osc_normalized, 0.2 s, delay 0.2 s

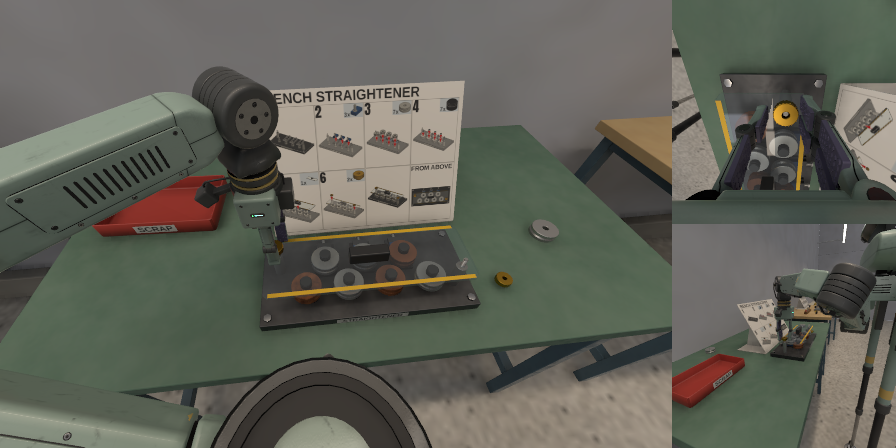R 537 63 108, 0 0 -100, 100 -1 0, 38. Base. Head -7 49. Camera 233 -9 496, 66 -8 -75, -12 -99 0

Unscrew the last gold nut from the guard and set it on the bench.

[0.000, 0.000, 0.000, 0.005, -0.001, -0.662, 0.36, 0.000, 0.000, 0.000, 0.000, 0.000]
